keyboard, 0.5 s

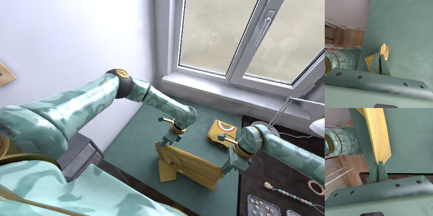R 267 578 169, -28 93 -25, 41 35 84, 4. L 3 576 291, -47 87 -16, 39 36 85, 4. Base. Camera 735, 0 73 68, 100 0 0

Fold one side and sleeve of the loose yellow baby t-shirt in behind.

R> r2 x4 L> r1 x4
